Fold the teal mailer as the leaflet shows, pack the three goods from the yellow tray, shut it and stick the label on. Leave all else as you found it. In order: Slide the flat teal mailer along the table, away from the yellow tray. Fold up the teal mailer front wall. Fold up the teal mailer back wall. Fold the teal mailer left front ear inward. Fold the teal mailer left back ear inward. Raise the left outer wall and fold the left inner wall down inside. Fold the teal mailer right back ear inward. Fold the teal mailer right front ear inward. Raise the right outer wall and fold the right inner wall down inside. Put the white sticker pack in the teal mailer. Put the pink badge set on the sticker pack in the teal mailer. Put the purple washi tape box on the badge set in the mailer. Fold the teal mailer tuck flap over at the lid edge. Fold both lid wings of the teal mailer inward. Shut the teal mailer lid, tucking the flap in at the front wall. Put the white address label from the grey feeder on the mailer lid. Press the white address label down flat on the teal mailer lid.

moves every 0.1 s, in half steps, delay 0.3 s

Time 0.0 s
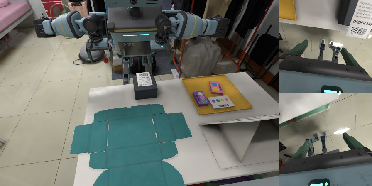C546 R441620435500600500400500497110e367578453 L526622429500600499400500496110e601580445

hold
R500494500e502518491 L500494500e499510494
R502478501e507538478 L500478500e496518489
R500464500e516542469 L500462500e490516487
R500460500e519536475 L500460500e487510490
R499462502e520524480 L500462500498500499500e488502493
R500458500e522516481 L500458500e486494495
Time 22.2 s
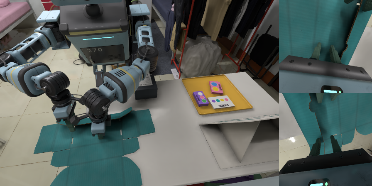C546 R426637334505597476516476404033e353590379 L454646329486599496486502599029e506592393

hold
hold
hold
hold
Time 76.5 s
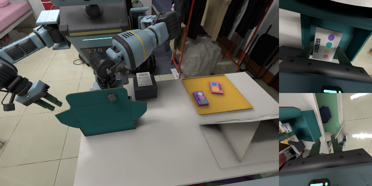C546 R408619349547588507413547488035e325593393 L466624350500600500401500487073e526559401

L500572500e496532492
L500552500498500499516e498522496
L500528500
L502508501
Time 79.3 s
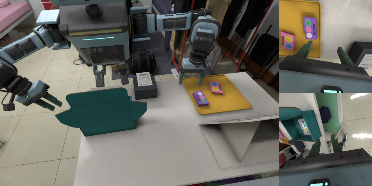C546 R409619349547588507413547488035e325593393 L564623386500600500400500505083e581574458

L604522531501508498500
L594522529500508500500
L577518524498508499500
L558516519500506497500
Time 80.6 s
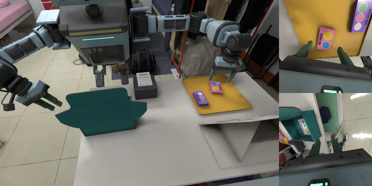C546 R409619349547588507413547488035e325593393 L606632400500600500402500518083e584582473

L498560499
L500542500
L500526500
L499518502
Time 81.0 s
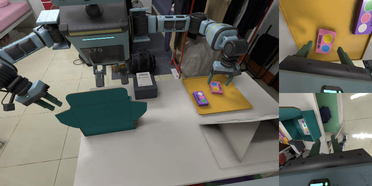C546 R409619349547588507413547488035e325593393 L606640399500600500402500518083e584583473

L500510500
hold
hold
L500500500500500500460
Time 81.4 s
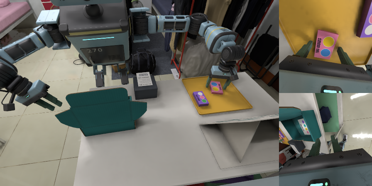C546 R409619349547588507413547488035e325593393 L606645399500600500402500518083e584584473

L500500500500500500460
L500500500500500500460
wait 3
L500500500500500500460
L500500500500500500460
L500496500500500500490
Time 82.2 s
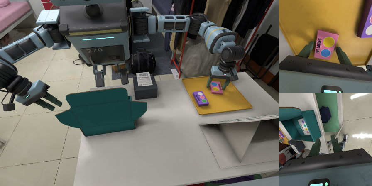C546 R409619349547588507413547488035e325593393 L606646399500600500402500518068e584584473

L500482500500500500490
L500464500500500500490
L500444500
L500438500
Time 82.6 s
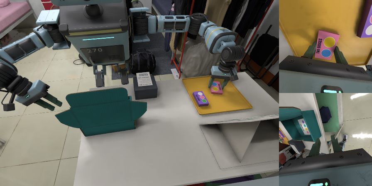C546 R409619349547588507413547488035e325593393 L606645399500600500402500518057e584584473

L500458500
hold
hold
hold
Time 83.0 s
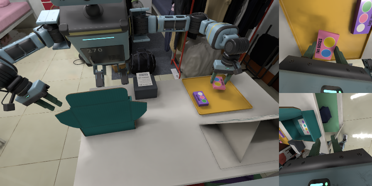C546 R409619349547588507413547488035e325593393 L606635399500600500402500518057e584583473

hold
L464492488500496500500
L427484474500492500500
L403480466501492498500
L393480462500492500500
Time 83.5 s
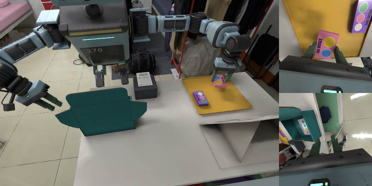C546 R409619349547588507413547488035e325593393 L606633399500600500402500518057e584583473

Re500502500 L385480460500490500500e496480462
L377480457500488503500e493476452
L373478456499488502500e489476439
L368484455502490501500e483472429
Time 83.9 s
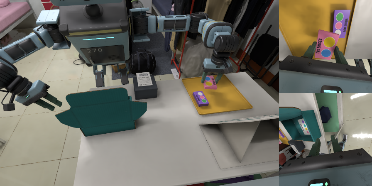C546 R408619349547588507413547488035e325593393 L587629392501600500401501512057e584582469

L365484453500490500500
L366486451500490500500
L365490453500490503500
L369492454499490502500e452474408
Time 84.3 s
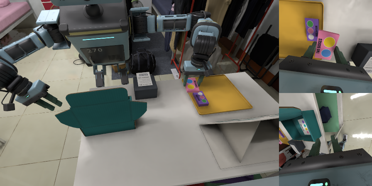C546 R409619349547588507413547487035e326593393 L559625383501600500400501504057e581576456

L371494455499490502500e443472409
L375496456500492500500e437476412
L379500458500494500500e431486415
L381500458499494502500e425488420
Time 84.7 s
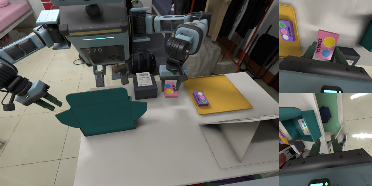C546 R409619349547588507413547488035e326593393 L530623372501600500400501496057e573570436

L378500455499494502500e415488423
L377500454499494502500e407492427
L377502457500496500500e400494434
L381502458
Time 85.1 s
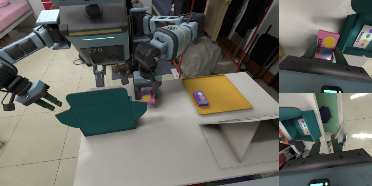C546 R409619349547588507413547488035e326593393 L503622363501600500400501490057e557566417

L387512464499498502500
L398528473
L432550484
L468570493e472528487
